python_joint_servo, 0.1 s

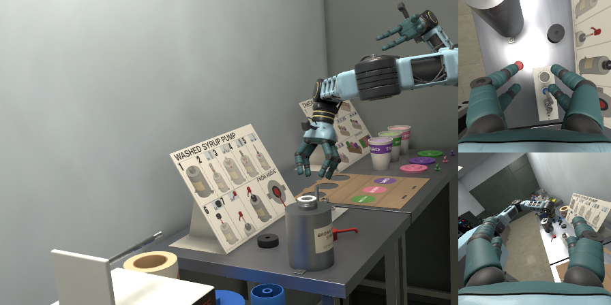R joints 46 21 -6 106 113 -86 84, 426 -61 1306, -13 99 -7, 89 8 -44, 112, tips 19 -66 131, 19 66 131, -19 66 131, -19 -66 131. L joints 94 74 -105 112 -110 95 43, 421 420 974, -3 39 -92, 100 7 0, 48, tips 19 32 131, 19 -32 131, -19 -32 131, -19 32 131. Torso joints 747. Base. Camera -540 1659 1389, 70 -68 -21, -71 -70 -9
right.servo_j([0.810, 0.369, -0.113, 1.851, 1.975, -1.499, 1.473])
right.gripper.move(0.112)
right.move_thumb(0.019, -0.066, 0.131)
right.move_index(0.019, 0.066, 0.131)
right.move_middle(-0.019, 0.066, 0.131)
right.move_ring(-0.019, -0.066, 0.131)
left.servo_j([1.636, 1.299, -1.824, 1.954, -1.926, 1.658, 0.743])
left.gripper.move(0.048)
left.move_thumb(0.019, 0.032, 0.131)
left.move_index(0.019, -0.032, 0.131)
left.move_middle(-0.019, -0.032, 0.131)
left.move_ring(-0.019, 0.032, 0.131)
torso.move(0.747)
base.move(0.000, 0.000, 0.000)

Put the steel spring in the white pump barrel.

right.servo_j([0.816, 0.370, -0.114, 1.849, 1.977, -1.498, 1.477])
left.servo_j([1.626, 1.081, -1.887, 1.841, -1.872, 1.620, 0.913])
left.gripper.move(0.049)
left.move_thumb(0.019, 0.032, 0.132)
torso.move(0.745)
